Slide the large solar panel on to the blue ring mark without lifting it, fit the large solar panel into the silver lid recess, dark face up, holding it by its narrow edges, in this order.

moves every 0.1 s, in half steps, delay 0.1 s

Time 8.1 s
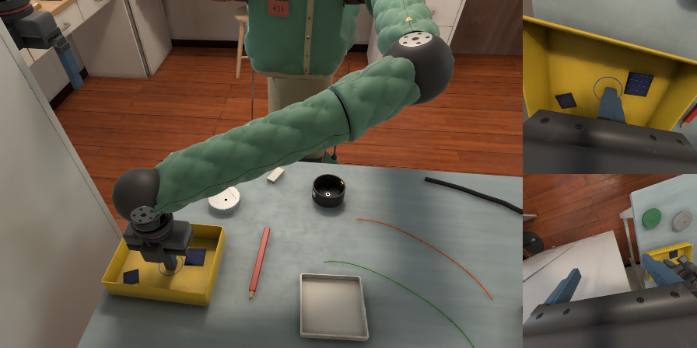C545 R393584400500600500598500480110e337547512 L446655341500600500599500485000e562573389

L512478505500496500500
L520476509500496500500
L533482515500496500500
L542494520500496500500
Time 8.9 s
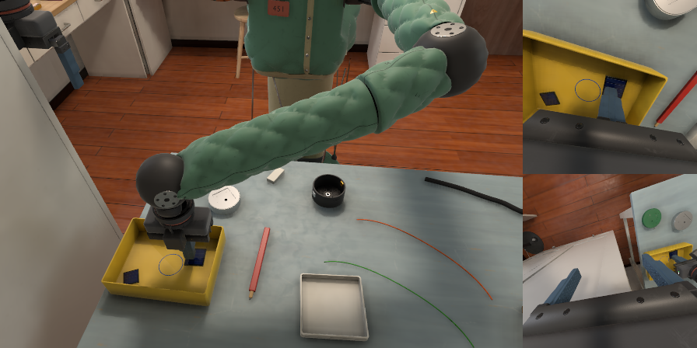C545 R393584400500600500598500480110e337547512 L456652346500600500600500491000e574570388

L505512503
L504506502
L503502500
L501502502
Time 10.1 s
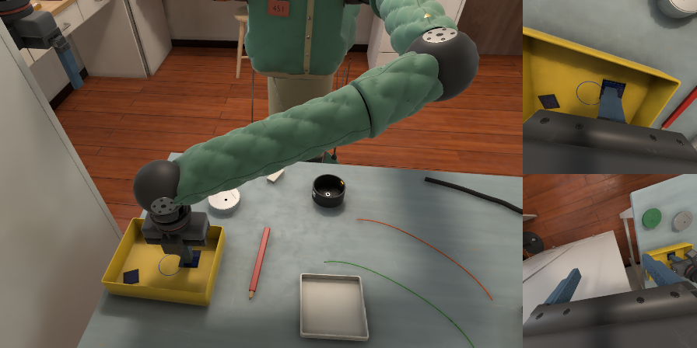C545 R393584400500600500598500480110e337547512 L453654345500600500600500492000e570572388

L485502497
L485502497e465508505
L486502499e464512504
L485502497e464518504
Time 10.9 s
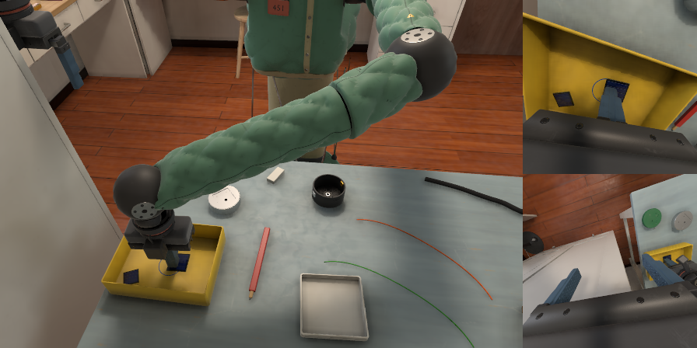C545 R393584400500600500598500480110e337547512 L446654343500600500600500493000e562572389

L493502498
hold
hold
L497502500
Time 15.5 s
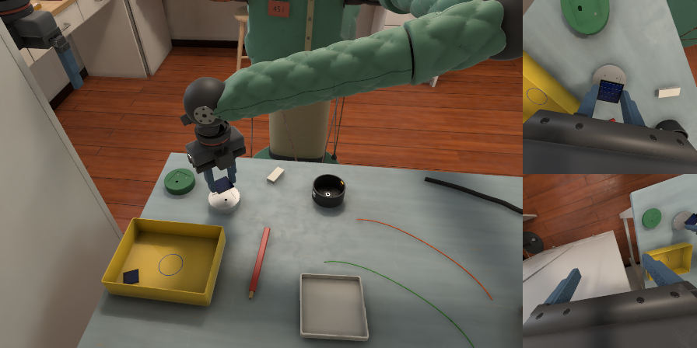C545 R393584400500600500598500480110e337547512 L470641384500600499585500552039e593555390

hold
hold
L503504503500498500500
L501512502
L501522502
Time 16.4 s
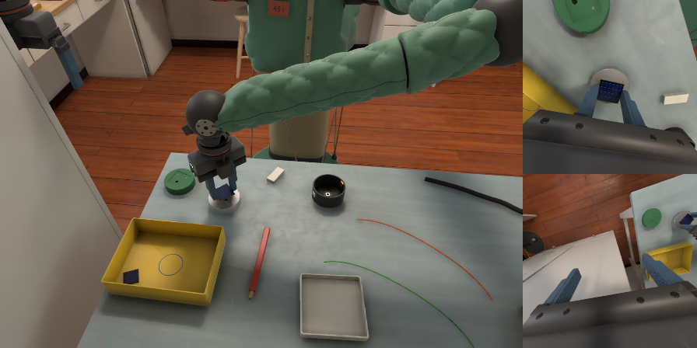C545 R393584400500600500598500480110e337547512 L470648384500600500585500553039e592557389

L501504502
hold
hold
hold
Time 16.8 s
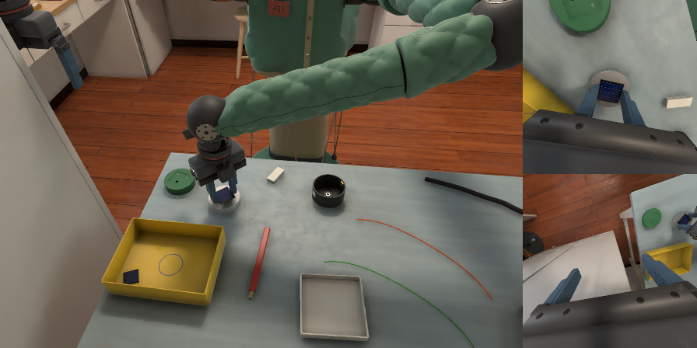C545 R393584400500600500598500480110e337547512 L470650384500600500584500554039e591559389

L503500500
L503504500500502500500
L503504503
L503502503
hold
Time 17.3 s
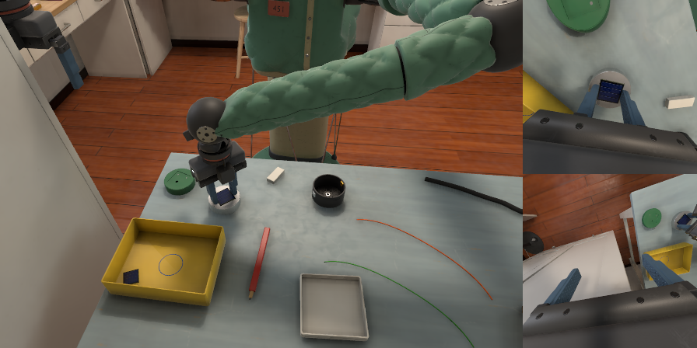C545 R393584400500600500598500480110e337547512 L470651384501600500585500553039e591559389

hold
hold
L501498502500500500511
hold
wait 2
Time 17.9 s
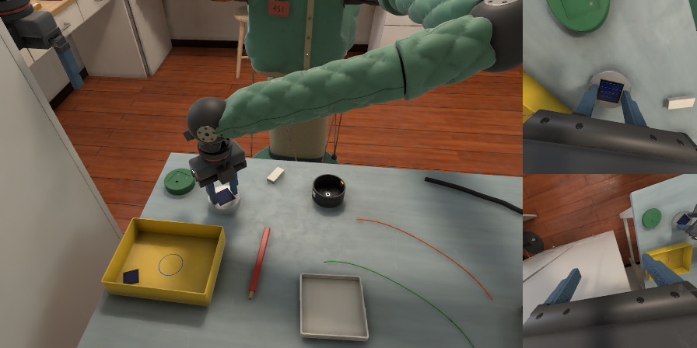C545 R393584400500600500598500480110e337547512 L470651384500600500585500553051e591559389

hold
hold
L503492503500500500508
L503482503500500500516
L503468500
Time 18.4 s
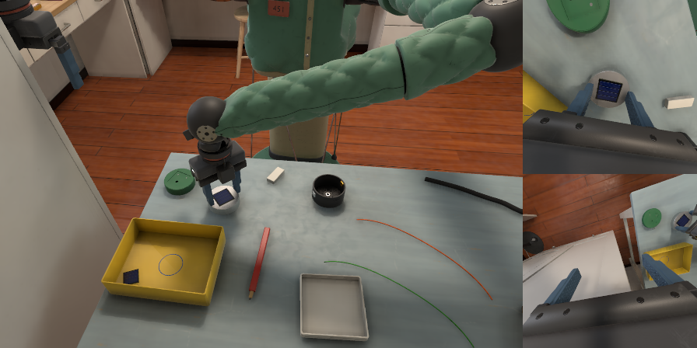C545 R393584400500600500598500480110e337547512 L470651384500600500585500553066e592559389

L503456500500500500509
L501444502
L501436502500500500505
L503440503
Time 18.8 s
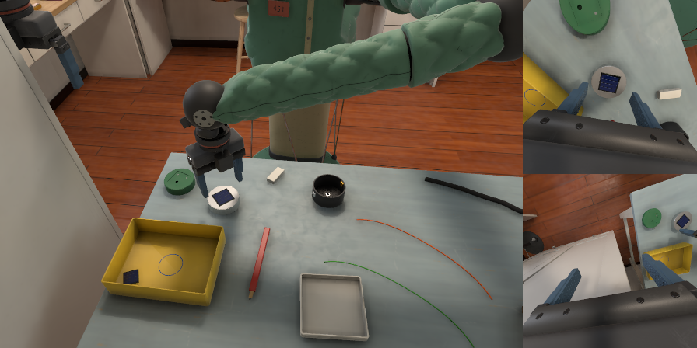C545 R393584400500600500598500480110e337547512 L470641384500600500585500553081e593555389

L503450503e495480504
L501460502
L501466502
L503478500
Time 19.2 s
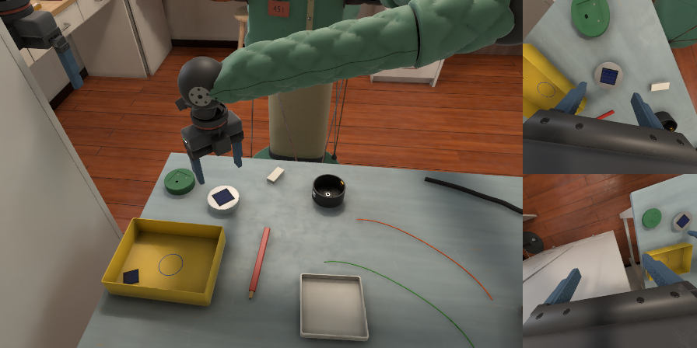C545 R393584400500600500598500480110e337547512 L470631384500600500585500553080e594549391

L503486500
hold
hold
hold
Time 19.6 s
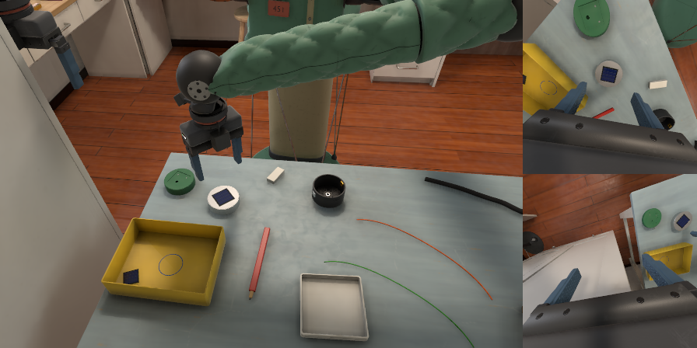C545 R393584400500600500598500480110e337547512 L470629383501600500585500553080e594548391

hold
hold
hold
hold
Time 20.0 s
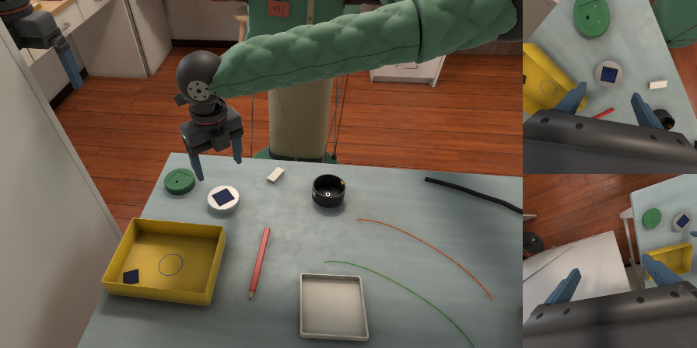C545 R393584400500600500598500480110e337547512 L470629384501600500585500553080e594548391

hold
hold
hold
hold
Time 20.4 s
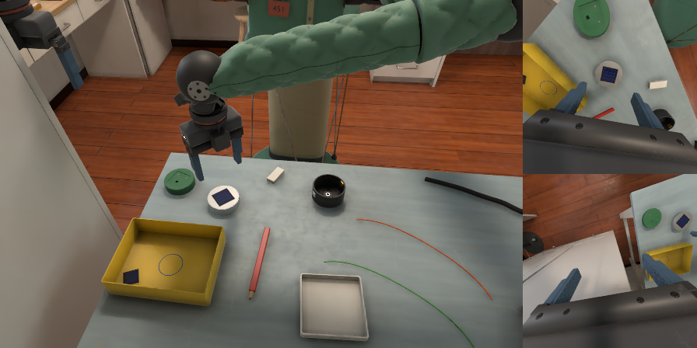C545 R393584400500600500598500480110e337547512 L470629384501600500585500553080e594548391

done
